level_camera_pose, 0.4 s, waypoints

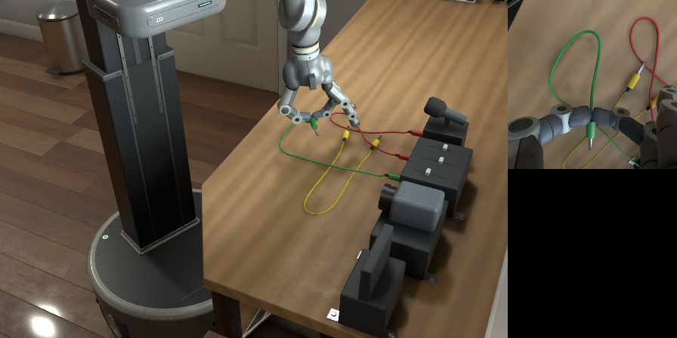R 108 775 1181, 10 99 1, 99 -10 12, 0, tips 0 -14 157, 30 102 174, 0 9 159, -30 95 176. Base. Camera 856, -2 61 79, 100 4 0
R527694545510599501599490512000t500500500i500500500m500500500r500500500 B500500500

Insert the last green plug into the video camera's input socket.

R525694528519598509589479541000t500505497i500506496m500491495 B500500501
